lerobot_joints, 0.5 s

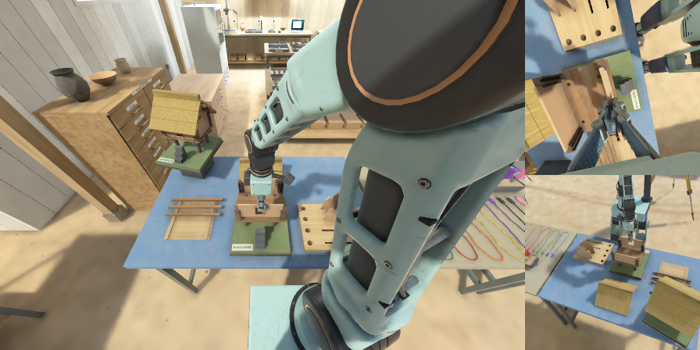R joints -23 9 1 129 0 42 113, 349 138 190, 0 0 -100, -100 0 0, 4. Torso joints 408. Base. Head 0 47. Camera 0 135 721, 69 0 -73, 0 -100 0
{"j1.pos": -22.8, "j2.pos": 9.0, "j3.pos": 0.6, "j4.pos": 129.4, "j5.pos": 0.0, "j6.pos": 41.6, "j7.pos": 113.5, "grip.pos": 3, "t1.pos": 408.2, "forward.pos": 0.0, "left.pos": 0.0, "turn_left.pos": 0.0, "pan.pos": 0.0, "tilt.pos": 46.7}

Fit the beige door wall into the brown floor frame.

{"j1.pos": -22.9, "j2.pos": 12.0, "j3.pos": 0.6, "j4.pos": 130.6, "j5.pos": -0.1, "j6.pos": 37.3, "j7.pos": 113.5, "grip.pos": 0, "t1.pos": 408.1, "forward.pos": 0.0, "left.pos": 0.1, "turn_left.pos": 0.0, "pan.pos": 0.0, "tilt.pos": 46.7}
